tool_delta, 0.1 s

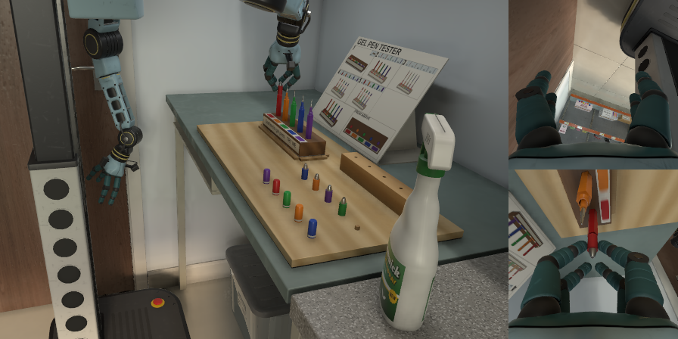R 83 261 1228, -7 91 42, -99 0 -16, 13, tips 19 -15 131, 19 14 132, -19 10 131, -19 -10 131. L -499 680 1344, -51 86 -8, 55 25 -79, 112, tips 19 66 131, 19 -66 131, -19 -66 131, -19 66 131. Base. Camera 1323, 2 40 92, 100 -5 0

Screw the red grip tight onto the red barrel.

R500500500500500501501t500499500i500499499m500495500r500505500 L500500500500500500500r500500500 B500500500
